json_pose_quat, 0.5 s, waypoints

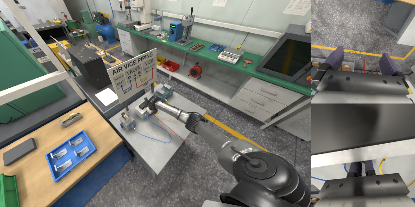R 597 -410 902, 16 0 -99, 0 -100 0, 12. L 404 331 1332, 0 0 -100, 0 -100 0, 94. Base. Camera 213 -56 1652, 44 -47 -77, -73 -69 0
{"right": {"position": [0.597, -0.410, 0.902], "rotation": [0.001, -0.997, 0.000, -0.078], "gripper": 0.012}, "left": {"position": [0.404, 0.331, 1.332], "rotation": [0.000, -1.000, 0.000, 0.000], "gripper": 0.094}, "base": [0.000, 0.000, 0.000]}

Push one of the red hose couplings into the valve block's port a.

{"right": {"position": [0.596, -0.410, 0.903], "rotation": [0.001, -0.997, 0.000, -0.081], "gripper": 0.001}, "left": {"position": [0.403, 0.331, 1.332]}}
